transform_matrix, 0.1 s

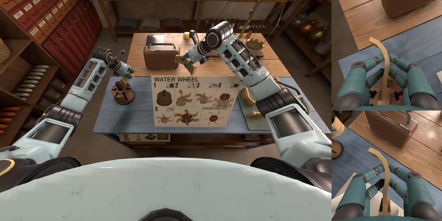R 626 -113 227, 44 32 -84, 58 -81 0, 3, tips 19 -10 131, 19 10 131, -19 9 130, -19 -10 131. L 647 234 119, 43 -17 -89, -41 -91 -2, 3, tips 19 9 131, 19 -10 131, -19 -10 131, -19 8 130. Base. Camera 119 0 633, 46 0 -89, 0 -100 0
right matrix: 0.680 0.583 0.445 0.626 0.487 -0.812 0.320 -0.113 0.548 -0.001 -0.837 0.227; gripper: 0.003; thumb: 0.019 -0.010 0.131; index: 0.019 0.010 0.131; middle: -0.019 0.009 0.130; ring: -0.019 -0.010 0.131
left matrix: 0.805 -0.409 0.429 0.647 -0.372 -0.912 -0.172 0.234 0.462 -0.021 -0.887 0.119; gripper: 0.003; thumb: 0.019 0.009 0.131; index: 0.019 -0.010 0.131; middle: -0.019 -0.010 0.131; ring: -0.019 0.008 0.130
base: 0.000 0.000 0.000

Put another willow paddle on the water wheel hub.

right matrix: 0.680 0.583 0.444 0.626 0.487 -0.812 0.320 -0.113 0.548 -0.001 -0.837 0.228; gripper: 0.000; thumb: 0.020 0.009 0.122; index: 0.018 -0.025 0.105; middle: -0.020 -0.023 0.109; ring: -0.020 0.025 0.106
left matrix: 0.805 -0.409 0.429 0.646 -0.372 -0.912 -0.171 0.234 0.462 -0.022 -0.887 0.111; gripper: 0.000; thumb: 0.018 -0.013 0.119; index: 0.020 0.024 0.106; middle: -0.018 0.026 0.105; ring: -0.018 -0.023 0.109
